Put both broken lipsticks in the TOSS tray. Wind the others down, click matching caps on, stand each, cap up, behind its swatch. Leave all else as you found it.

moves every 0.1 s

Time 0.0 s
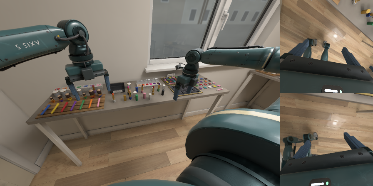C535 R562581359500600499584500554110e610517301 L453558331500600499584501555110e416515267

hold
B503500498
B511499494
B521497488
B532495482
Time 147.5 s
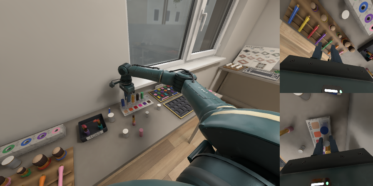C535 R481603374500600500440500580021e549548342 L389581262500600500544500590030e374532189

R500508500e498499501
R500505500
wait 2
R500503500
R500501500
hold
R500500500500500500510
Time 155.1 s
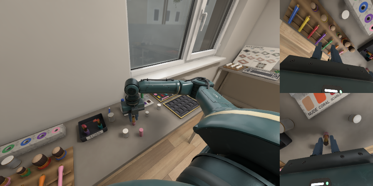C535 R493608338500600500592500538024e568555338 L389580262500600500544500590030e374532189

R500500500500450500500
R500500500501451499500
R499500500501451499500
R500500500500450500500e499493501
R500500500500450500500
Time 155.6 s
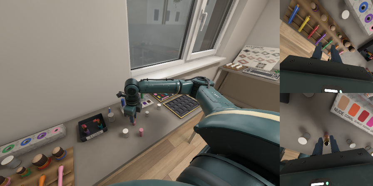C535 R492608338500600500525500597024e568553338 L389580262500600500544500590030e374532189

R500500500500451499500
R500500499500451499500
R500500500500450500500
R500500500500450500500
R500500500501451499500
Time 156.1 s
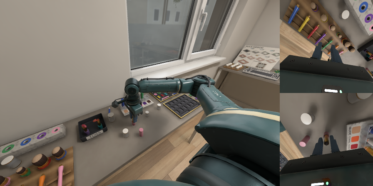C535 R493608338500600499437500578024e568552338 L389580262500600500544500590030e374532189

R500500500501454499500e498494501
R500501500500471500500
R500501500500489500500
hold
R500500500500500500476
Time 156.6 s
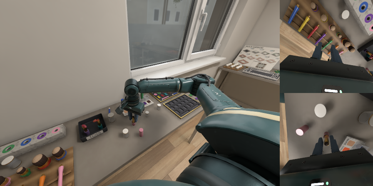C535 R493608338500600500410500543024e568551339 L389581262500600500544500590030e374532189

hold
hold
hold
R500500500500501500500
R500503500500506500500
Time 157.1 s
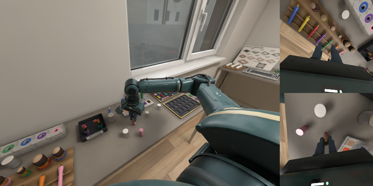C535 R493608338500600500410500544014e568551338 L389581262500600500544500590030e374532189

R500507500500514500500
R500507500500529500500
R500507500500543501500
R500508500500550501500
R500508500499552501500
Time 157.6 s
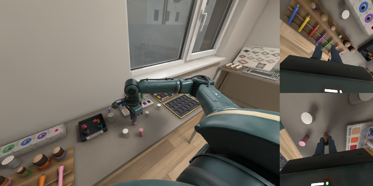C535 R492608338500600500450500586014e567553339 L389581262500600500544500590030e374532189

R500508500499552501500
R500507500500552501500e501504499
R500507500500552501500e502503499
R500507500500551501500e501504499
R500507500500551501500e501505499
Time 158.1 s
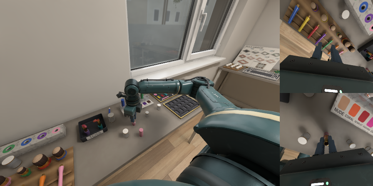C535 R492608338500600500541500591014e568554338 L389581262500600500544500590030e374532189

R500507500500552501500e501505499
R501507500499552501500e501506498
R501507500499552500500e500505499
R500507500500552500500
R500507500500552500500
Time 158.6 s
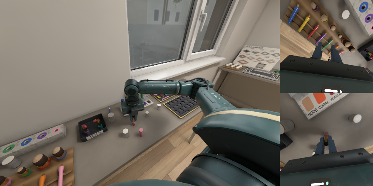C535 R492608338500600501598500519014e567556338 L389581262500600500544500590030e374532189

R500507500499552501500
R500507500499552501500
R500507500500552501500
R500507500500552501500e502503499
R500507499499552501500
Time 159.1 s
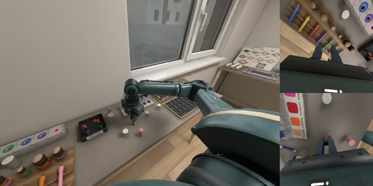C535 R492608338500600501572500430014e567558338 L389581262500600500544500590030e374532189

R500507498499549501500
R500507498499531501500
hold
R500507499
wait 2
R500504499
